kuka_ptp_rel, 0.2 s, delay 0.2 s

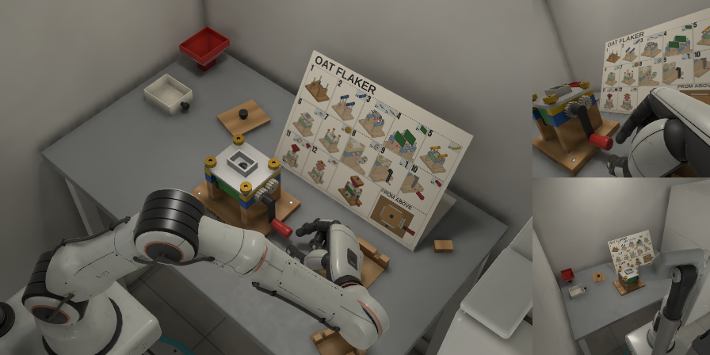R joints 55 39 94 27 109 -117, 503 -232 893, -3 80 -60, 95 21 23, 10, tips 21 44 176, 22 89 178, 9 62 105, -14 57 94, -30 56 84. Torso joints 418. Base. Camera -110 -724 2101, 45 43 -78, 67 -74 -2

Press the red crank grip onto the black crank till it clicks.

PTP_REL {A1 -1.04, A2 2.50, A3 -3.44, A4 -4.36, A5 5.32, A6 -2.03}
GRIP(1.1)
SET_thumb({thumb_x 0.1, thumb_y 2.7, thumb_z 0.0})
SET_index({index_x 1.1, index_y -3.0, index_z 0.1})
